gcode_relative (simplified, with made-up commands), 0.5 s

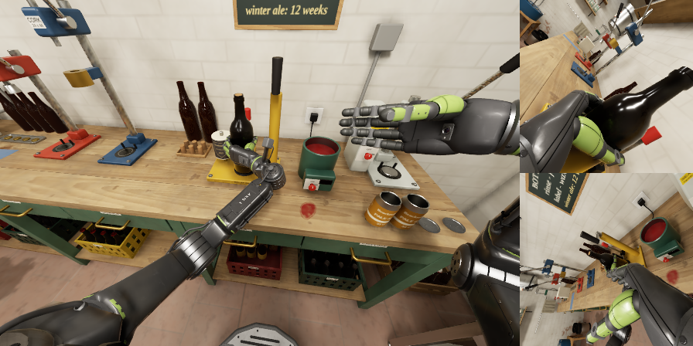R 371 -110 407, -6 100 -4, 91 4 -41, 96, tips 15 -12 123, 21 106 124, 4 106 125, -13 107 122, -28 104 102. L 664 154 177, 99 17 0, 17 -99 0, 80, tips 14 6 124, 20 -89 125, 3 -89 125, -13 -91 122, -28 -90 109. Camera 108 10 513, 74 10 -67, 13 -99 0

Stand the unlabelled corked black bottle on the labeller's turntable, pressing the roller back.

T1 G91 G1 X0.4 Y0.2 Z-0.1
T2 G91 G1 X11.4 Y-0.5 Z-3.3 A0.0 B0.0 C0.0 S65.4
T2 M100 (thumb) 0.2 0.9 0.1
T2 M100 (middle) 0.3 -0.4 1.1
